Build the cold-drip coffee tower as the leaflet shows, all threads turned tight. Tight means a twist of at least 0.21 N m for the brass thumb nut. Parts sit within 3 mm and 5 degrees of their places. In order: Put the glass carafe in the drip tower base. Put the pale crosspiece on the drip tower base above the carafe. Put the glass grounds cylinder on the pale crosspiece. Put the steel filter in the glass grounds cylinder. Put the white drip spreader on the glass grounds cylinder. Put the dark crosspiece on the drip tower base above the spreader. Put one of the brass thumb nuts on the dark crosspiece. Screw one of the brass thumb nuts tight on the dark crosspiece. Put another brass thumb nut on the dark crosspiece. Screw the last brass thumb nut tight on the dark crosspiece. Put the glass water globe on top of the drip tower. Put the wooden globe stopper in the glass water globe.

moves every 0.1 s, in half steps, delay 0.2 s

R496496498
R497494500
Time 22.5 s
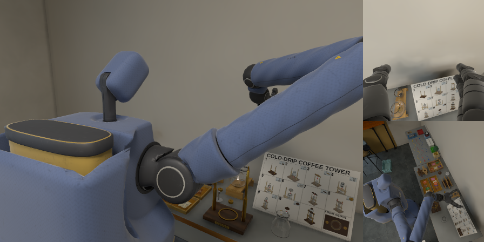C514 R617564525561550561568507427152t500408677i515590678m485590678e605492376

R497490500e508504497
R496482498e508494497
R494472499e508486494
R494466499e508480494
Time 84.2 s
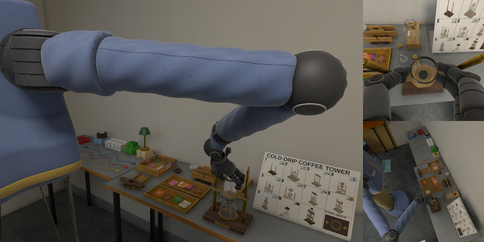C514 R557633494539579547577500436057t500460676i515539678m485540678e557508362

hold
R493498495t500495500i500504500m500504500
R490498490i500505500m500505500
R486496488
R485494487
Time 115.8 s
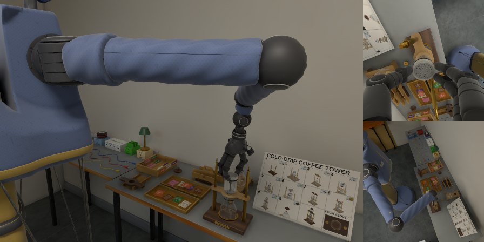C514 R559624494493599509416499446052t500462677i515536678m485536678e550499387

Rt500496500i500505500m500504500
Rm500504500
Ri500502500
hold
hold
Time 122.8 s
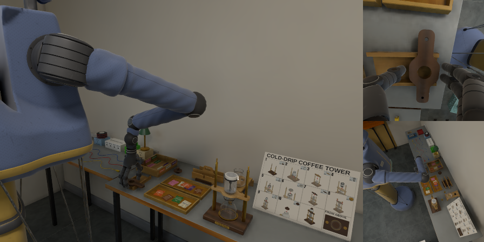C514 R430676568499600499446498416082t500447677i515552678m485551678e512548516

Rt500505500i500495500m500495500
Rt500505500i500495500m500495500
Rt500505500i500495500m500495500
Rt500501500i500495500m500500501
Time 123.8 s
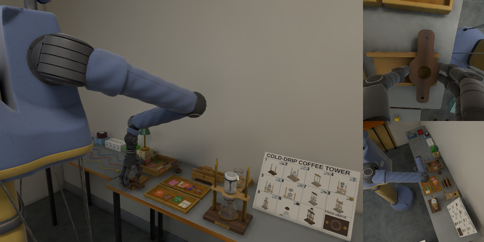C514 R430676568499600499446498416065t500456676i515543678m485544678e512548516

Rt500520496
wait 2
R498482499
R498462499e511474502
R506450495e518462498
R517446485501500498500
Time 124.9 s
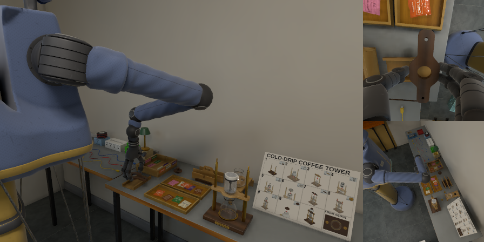C514 R438660562501600501446502416064t500456676i515543678m485544678e523536509

R574448441502500494500
R574448441503500492500e557446427
R576450443505500493500e555444419
R577450441503500495500e553450408
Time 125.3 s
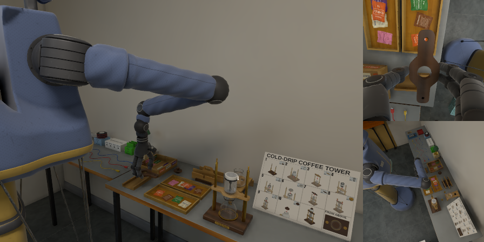C514 R456649549506600505446507416064t500457676i515543678m485544678e536525494

R574448441502502494500
R576448443503502492500
R576448443503500492500
R577446441505500493500
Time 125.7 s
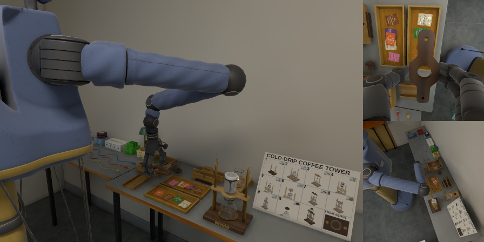C514 R473638536510599508446512417064t500457676i515543678m485544678e546514473

R577448441505500493500e533454380
R575448443503500492500
R574448444503500492500
R573448446503502492500
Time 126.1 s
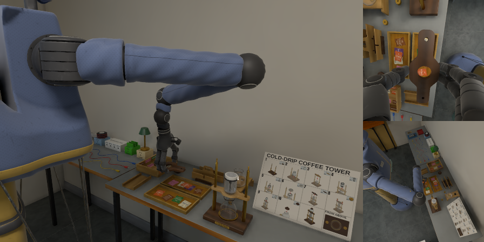C514 R491626523515598512447518417064t500457676i515543678m485544678e554504448

R578446446503502492500e507466376
R577446448504500491500e500466372
R578446449504500491500e494474370
R578446454505502489500e489482378
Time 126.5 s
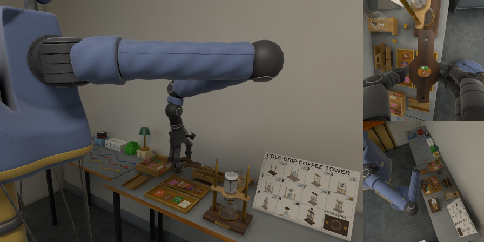C514 R509615510520597515448524418064t500457676i515543678m485544678e555496420

R580446458503502488500e484482385
R583446460502502487500e481484397
R586454462499502494500e477488399
R591466463493502503500
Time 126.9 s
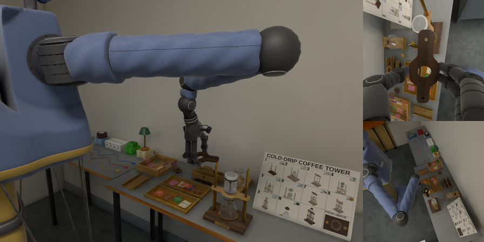C514 R527604501528594518449530419064t500457676i515543678m485544678e552491396

R588484463487502515500
R576502467483502525500
R556510475483502525500e497486493
R538510483485502521500e501474516
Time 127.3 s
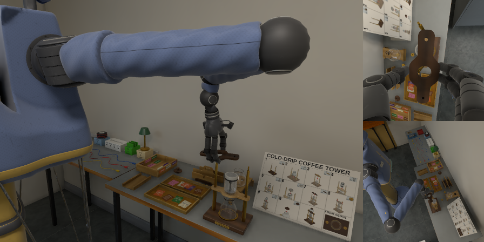C514 R546600492517598510446518418064t500457676i515543678m485544678e548491382

R524506490489502517500e503484517
R514504493492502512500
R507502493494500508500
R503502495497500505500
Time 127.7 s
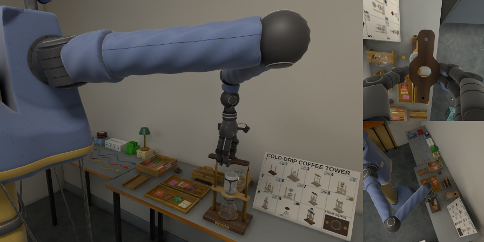C514 R553603489503600501443503418064t500457676i515543678m485544678e549487386

R502500497498500503500
R501500498
R500498500499500502500
hold
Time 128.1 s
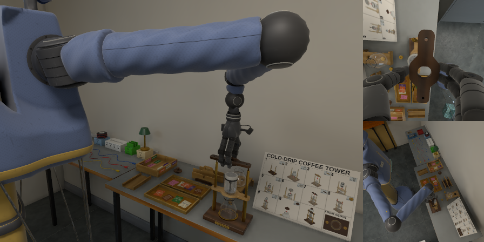C514 R554604488500600499443499418064t500457676i515543678m485544678e549487387

hold
hold
hold
hold
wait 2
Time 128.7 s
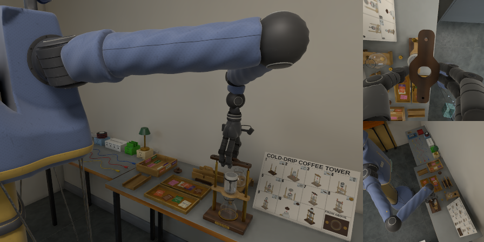C514 R554604488499600499443498418064t500457676i515543678m485544678e549487387

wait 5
R496496502
hold
hold
R496496499
hold
R497496501
R505498511
R510500521
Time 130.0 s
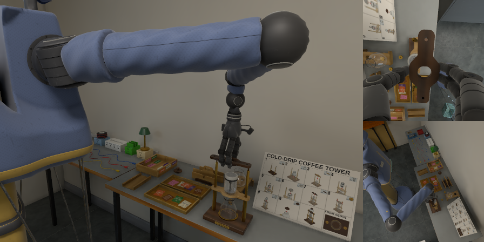C514 R554604488499600499443498418064t500457676i515543678m485544678e550487387

R511500527
R512502525501502498500
R508502517
R503502507
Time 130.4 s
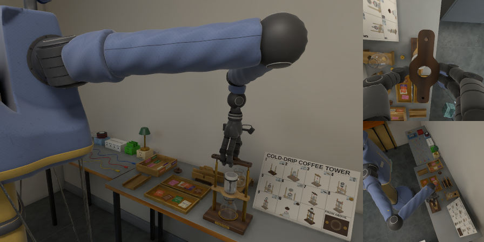C514 R558605494499600499443499418064t500457676i515543678m485544678e551487392

R499502502
hold
R497498501
hold
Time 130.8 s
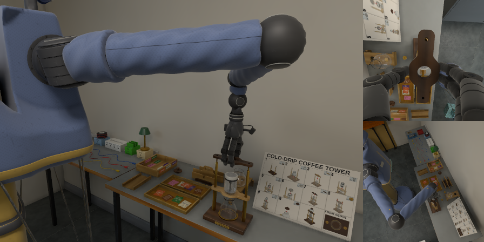C514 R558606494499600499443499418064t500457676i515543678m485544678e551488393

hold
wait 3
R496498499
R496500499
R497502501
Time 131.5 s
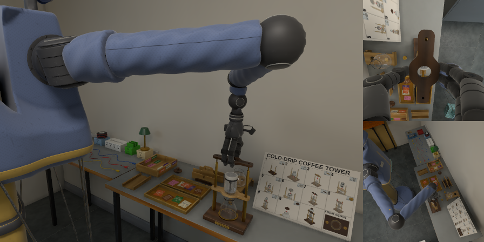C514 R558606495499600499443499418064t500457676i515543678m485544678e551488393

R497502501
hold
R496500499
R496502499
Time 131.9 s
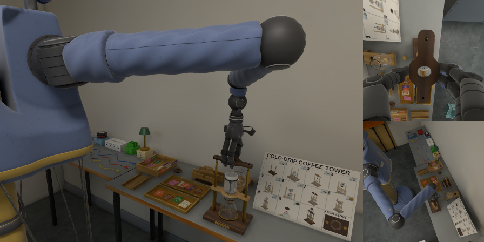C514 R558607495499600499443499418064t500457676i515543678m485544678e551488394

R497506501
R497508501
R497508501
R496508499
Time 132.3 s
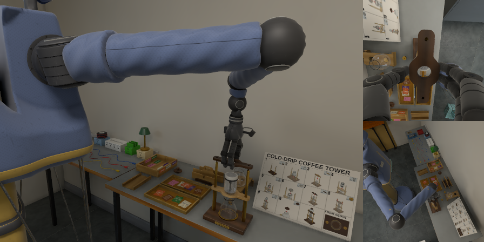C514 R558609495499600499443499418064t500456676i515543678m485543678e551489394

R496508499
R497506501
R497502501
R496500502
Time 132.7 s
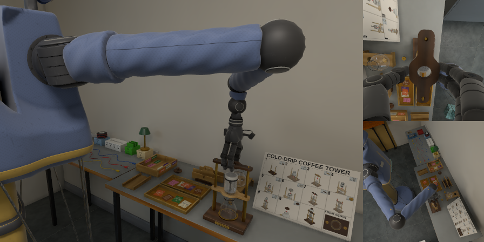C514 R558611494499600499443499418064t500456676i515543678m485543678e552490394

hold
R496498499
hold
R497496501
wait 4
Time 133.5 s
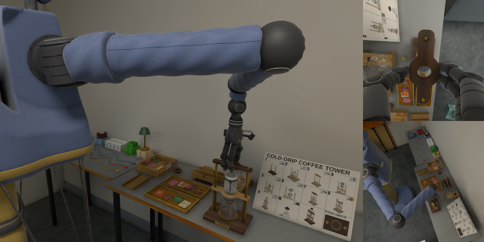C514 R558612495499600499443499418067t500455676i515544678m485545678e552490394

hold
Rt500519496i500484497m500484498
Rt500509499i500492499m500492499
Rt500499500i500500501m500501500
Rt500498500i500502500m500502500
Rt500498500i500503500m500503500
Rt500497500i500504500m500503500
Rt500493500i500507500m500507500
Rm500505500
Ri500504500
hold
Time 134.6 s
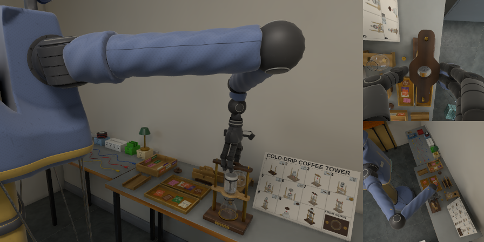C514 R558612495499600499443499418077t500450676i515549678m485550678e552490395

hold
hold
R497480501
R496464502t500505500i500496500m500496500
R495454504500502500500t500512500i500488500m500488500e497470498
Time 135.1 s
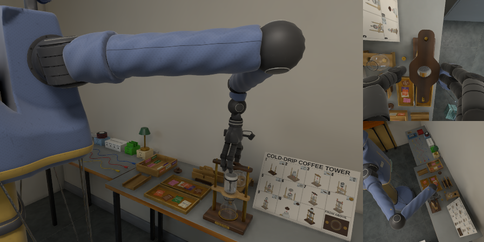C514 R559611495499600499443499418082t500447676i515551678m485551678e552490394

R497450508502508497500t500512500i500488500m500488500e495460504
R500452532507524490500t500512500i500488500m500488500e498470503
R502462554513542485500t500512500i500488500m500488500e502490511
R504470575524558480500t500503500i500498500m500498500e504502519
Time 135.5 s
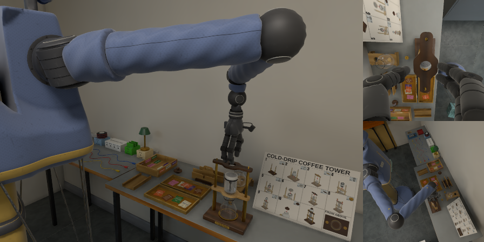C514 R559601498503600502436503424058t500459676i515540678m485540678e551483394

R506480587529568479500t500505499i500495499m500496499e506506526
R502496586533572484500t500503500i500496500m500497500e508512534
R495512579534574489500t500504500i500495500m500495500
R488532571535576495500t500503500i500496500
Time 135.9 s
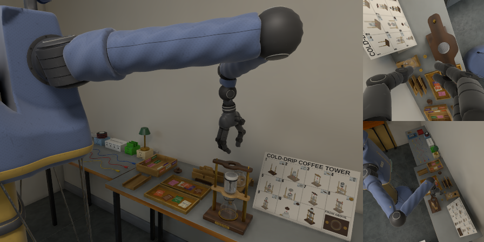C514 R561597516521597515409525466044t500467676i515533678m485533678e552483402

R482550562537574503500t500503500
R476568554534574511500t500510497i500492498m500493498e509552540
R473582547533576515500t500503500i500497500m500498500
R473588542528574519500t500508498i500493499m500493499
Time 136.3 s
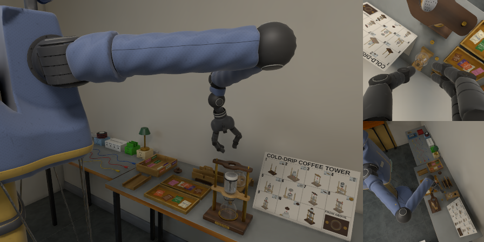C514 R558608531531592523407524528034t500472676i515528678m485529677e555491413

R476594539525574524500t500495502i500503501m500502501
R483596539521576529500e502570547
R491594538517574528500e498564552
R497592539511576530500
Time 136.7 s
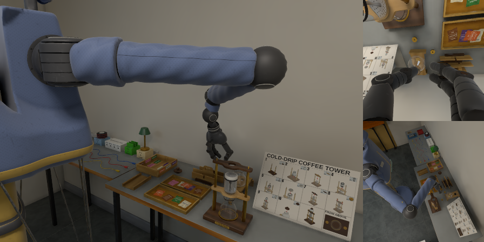C514 R554629540528593522437500578032t500472676i515526678m485527677e556506425

R502592540507576532500
R506592541503576531500
R510588538498574528500e481570577
R511576534496566524500e479560573
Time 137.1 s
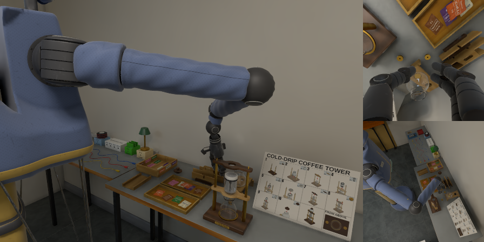C514 R555650549516598513493487599035t500470677i515528678m485528678e553522440

R510564531494558520500e475568565
R507550522494544513500e477562552
R504536515494532508500
R503522509495522507500
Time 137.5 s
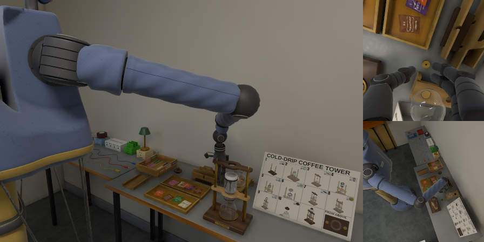C514 R557666556504600504538495592035t500470677i515528678m485528678e549535454

R502512508498516503500
R501508506499510502500
R499506504499506502500
R501502503499506502500
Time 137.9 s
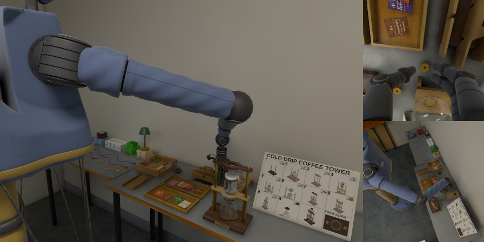C514 R558670557500600501551499586035t500470677i515528678m485528678e546539459

R499500502
hold
R497498501
hold
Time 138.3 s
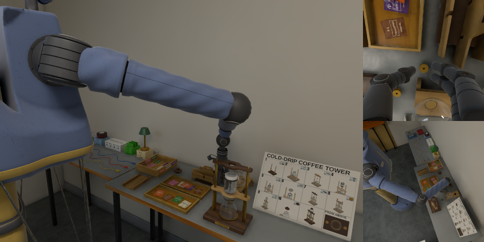C514 R559671558499600500553500585035t500470677i515528678m485528678e546540460

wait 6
R499496497
hold
hold
hold
R497498498
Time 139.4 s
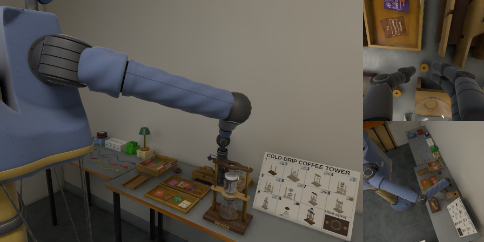C514 R559671558500600500553500585035t500470677i515528678m485528678e546540460

R501502496498500499500
R502504494
R501504496
R501506496
R498506499
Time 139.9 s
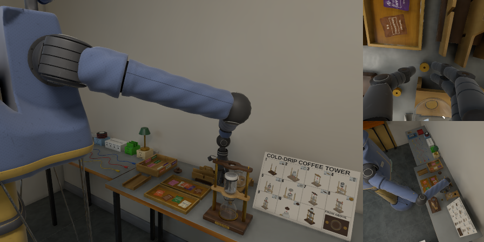C514 R560672557500600500553500585035t500470677i515528678m485528678e546541460

R497506501
R497506501
R496506499
R496506499
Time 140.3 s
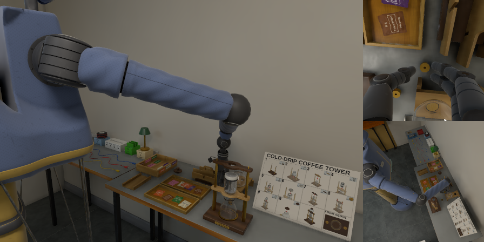C514 R560674557500600500553500585035t500470677i515528678m485528678e545542461

R498506499
R498506499
R497506501
R497506501
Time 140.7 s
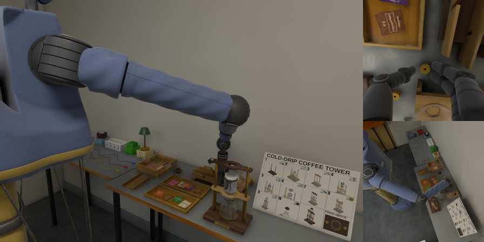C514 R560676557500600500553500585035t500470677i515528678m485528678e545543461

hold
R497500501
hold
R498500499
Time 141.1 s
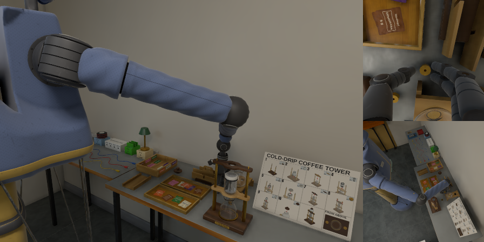C514 R560678557500600500553500585035t500470677i515528678m485528678e544544461

hold
R496498499
R497496501
hold
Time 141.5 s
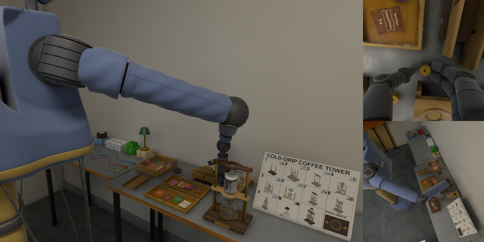C514 R560679557500600500553500585035t500470677i515528678m485528678e544544461

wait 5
Rt500504500i500496500m500497500
Rt500505500i500495500m500496500
Rt500505500m500496500
R496496499t500505500i500495500m500496500
Rt500505500i500495500m500496500
Rt500505500i500495500m500496500
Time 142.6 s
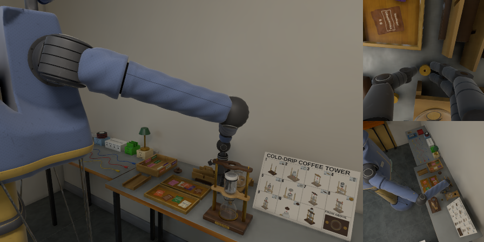C514 R560679557500600500553500585026t500475677i515524678m485525678e544544461

R498496499t500502500i500499500m500496500
Rt500499500m500496501
Rm500496500
Rm500495500
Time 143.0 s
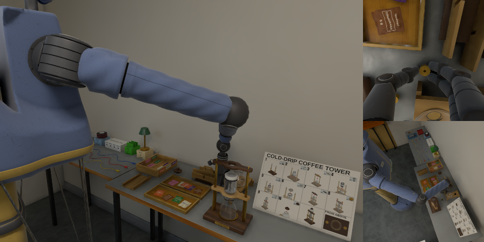C514 R560678557500600500553500585020t500478677i515521679m485520678e544544461

Rt500504498i500498499m500499499
Rt500508498i500495499m500498499
Rt500506498i500497499m500500499
Rt500505499i500496499m500498499
